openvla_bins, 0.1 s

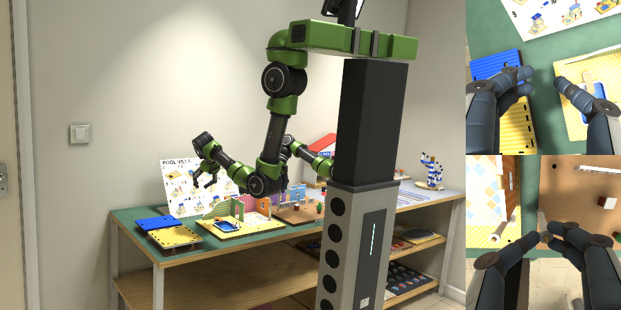R 231 173 1943, 2 97 26, 73 -19 66, 8, tips 0 -12 144, 12 13 146, -12 12 146. L -141 135 1769, -38 76 53, 92 23 32, 24, tips 0 21 145, 12 -20 146, -12 -19 146. Base. Camera 680, 5 -98 -19

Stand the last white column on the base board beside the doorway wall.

122 132 112 128 128 128 0 128 128 128 128 128 128 128 128 128 128 128 128 128 128 128 49 128 128 128 128 128 128 128 128 128 128 128 128
